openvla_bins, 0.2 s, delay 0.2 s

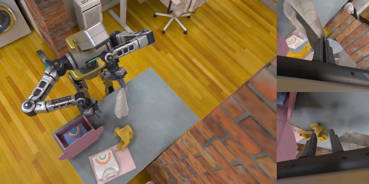R -266 151 1455, 41 54 73, 15 -83 54, 30. L -90 -36 1282, 38 75 55, 85 -5 -52, 3. Base. Camera 1546, 8 -42 -90

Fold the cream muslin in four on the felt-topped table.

125 123 131 133 106 128 70 140 130 143 130 122 128 13 128 128 128
